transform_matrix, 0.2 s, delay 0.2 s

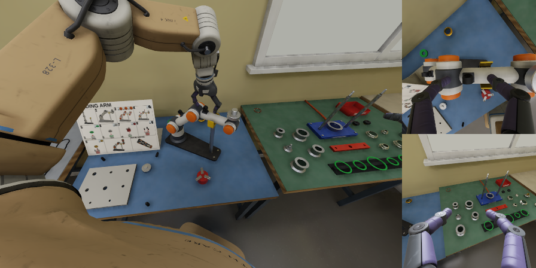R 529 -342 447, 85 15 -51, 17 -99 0, 66, tips 0 -42 146, 0 41 147. L 548 210 310, 26 5 -96, -8 -99 -8, 70, tips 0 44 146, 0 -43 146. Base. Head 24 47. Camera 91 30 664, 62 28 -73, 41 -91 0
right matrix: 0.505 0.172 0.846 0.529 0.086 -0.985 0.149 -0.342 0.859 -0.002 -0.512 0.447; gripper: 0.066; thumb: 0.000 -0.042 0.146; index: 0.000 0.041 0.147
left matrix: 0.961 -0.082 0.263 0.548 -0.100 -0.994 0.053 0.210 0.257 -0.077 -0.963 0.310; gripper: 0.070; thumb: 0.000 0.044 0.146; index: 0.000 -0.043 0.146
base: 0.000 0.000 0.000
head: 0.418 0.819

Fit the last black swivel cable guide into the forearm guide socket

right matrix: 0.505 0.172 0.846 0.530 0.086 -0.985 0.149 -0.342 0.859 -0.002 -0.512 0.447
left matrix: 0.962 -0.082 0.261 0.548 -0.098 -0.994 0.051 0.211 0.255 -0.074 -0.964 0.314; gripper: 0.079; index: 0.000 -0.051 0.147
